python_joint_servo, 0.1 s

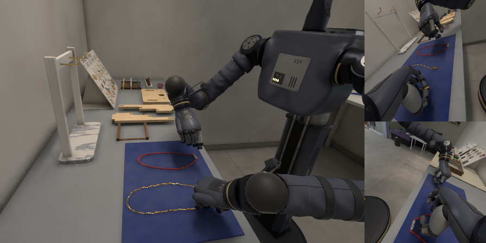R joints 34 19 -32 101 70 -93 -22, 446 -35 877, -27 8 -96, 25 97 1, 19, tips 17 23 106, 17 71 108, 7 43 74, -10 40 66, -21 39 59. L joints 42 46 -52 87 98 -60 -44, 518 162 818, -13 -22 -97, -40 90 -15, 0, tips 18 -36 106, 20 -55 108, 7 -45 63, -10 -42 56, -22 -42 51. Torso joints 678. Base. Camera 803 482 1249, -44 -79 -42, -89 46 8
right.servo_j([0.596, 0.334, -0.563, 1.760, 1.217, -1.617, -0.384])
right.gripper.move(0.019)
right.move_thumb(0.017, 0.023, 0.106)
right.move_index(0.017, 0.071, 0.108)
right.move_middle(0.007, 0.043, 0.074)
right.move_ring(-0.010, 0.040, 0.066)
right.move_little(-0.021, 0.039, 0.059)
left.servo_j([0.738, 0.795, -0.911, 1.517, 1.718, -1.040, -0.763])
left.gripper.move(0.000)
left.move_thumb(0.018, -0.036, 0.106)
left.move_index(0.020, -0.055, 0.108)
left.move_middle(0.007, -0.045, 0.063)
left.move_ring(-0.010, -0.042, 0.056)
left.move_little(-0.022, -0.042, 0.051)
torso.move(0.678)
base.move(0.000, 0.000, 0.000)

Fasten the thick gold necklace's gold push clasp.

right.servo_j([0.600, 0.325, -0.570, 1.752, 1.210, -1.614, -0.383])
right.gripper.move(0.020)
right.move_thumb(0.017, 0.023, 0.107)
right.move_index(0.017, 0.070, 0.108)
right.move_ring(-0.010, 0.041, 0.065)
right.move_little(-0.022, 0.039, 0.059)
left.servo_j([0.665, 0.857, -0.885, 1.616, 1.658, -0.884, -0.620])
left.move_thumb(0.018, -0.044, 0.103)
left.move_index(0.020, -0.047, 0.104)
left.move_ring(-0.010, -0.042, 0.057)
